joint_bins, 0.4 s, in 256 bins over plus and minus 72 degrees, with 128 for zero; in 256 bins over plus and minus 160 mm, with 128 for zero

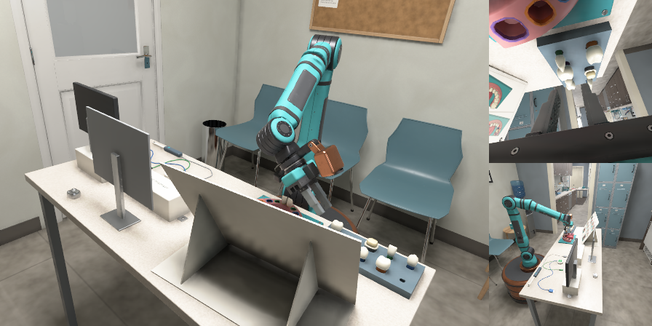R joints -6 -9 122 54 64 -99, 563 216 108, 12 74 -66, -99 16 0, 31. Base. Camera 1334 379 569, -80 -42 -42, -49 87 7

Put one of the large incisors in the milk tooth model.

126 130 130 130 123 126 73 128 128 128
